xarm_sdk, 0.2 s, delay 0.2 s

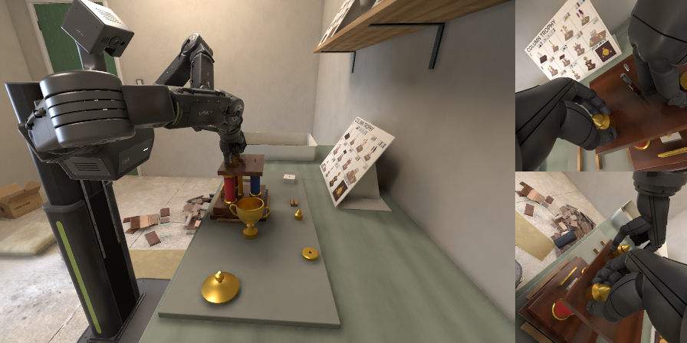R 433 -37 193, 0 -2 -100, -7 100 -2, 18, tips 12 25 104, 21 55 105, 5 56 105, -8 34 53, -18 32 48. L 435 73 194, -1 -1 -100, -97 -25 1, 18, tips 14 -24 104, 20 -54 105, 6 -56 106, -8 -34 53, -18 -33 48. Base. Camera 567 -709 440, -6 93 -37, 100 6 0
right.set_servo_cartesian([433.4, -37.4, 193.5, -178.7, 0.0, -175.9])
right.set_gripper_position(193)
right.move_thumb(12.1, 24.6, 103.8)
right.move_index(20.6, 54.9, 105.1)
right.move_middle(5.1, 56.0, 104.9)
right.move_ring(-7.9, 33.6, 52.6)
right.move_little(-17.6, 32.5, 48.2)
left.set_servo_cartesian([434.7, 73.4, 194.3, 179.3, -0.1, -75.7])
left.set_gripper_position(190)
left.move_thumb(13.9, -24.4, 104.1)
left.move_index(20.0, -54.0, 105.0)
left.move_middle(5.5, -56.1, 105.7)
left.move_ring(-8.3, -33.9, 52.8)
left.move_little(-17.8, -32.8, 47.8)
base.move(0.0, 0.0, 0.0)

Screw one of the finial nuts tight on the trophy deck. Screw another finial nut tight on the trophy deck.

right.set_servo_cartesian([432.8, -35.7, 195.0, -179.7, 0.3, -233.6])
right.set_gripper_position(39)
right.move_thumb(13.9, 40.3, 99.3)
right.move_index(18.9, 46.2, 102.5)
right.move_middle(5.0, 47.9, 102.1)
right.move_ring(-7.9, 33.6, 50.6)
right.move_little(-17.1, 32.7, 45.2)
left.set_servo_cartesian([434.0, 74.7, 194.8, 180.1, -0.3, -133.5])
left.set_gripper_position(22)
left.move_thumb(14.5, -40.6, 99.3)
left.move_index(18.7, -46.9, 102.8)
left.move_middle(4.9, -45.7, 102.0)
left.move_ring(-8.2, -33.9, 49.9)
left.move_little(-17.0, -32.8, 45.5)
base.move(0.1, -0.2, 0.0)
